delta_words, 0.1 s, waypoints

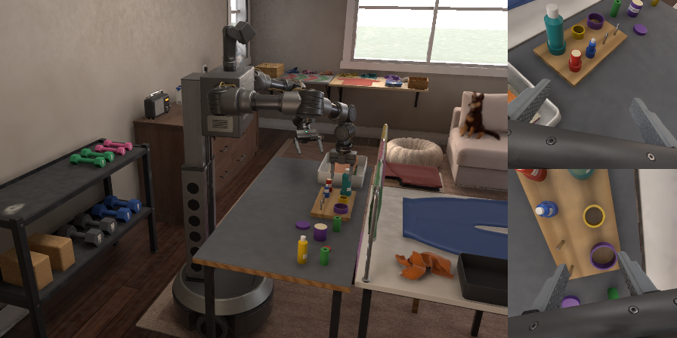R 392 741 1805, 0 100 0, 95 0 -32, 66. L 290 727 2103, 19 63 -75, -97 0 -24, 107. Base. Camera 906, 0 36 93, 100 -1 0

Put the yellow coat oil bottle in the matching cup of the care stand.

R left 46 up 2 near 91 cw 1 close 5 L right 0 tipaway 0 B500500500
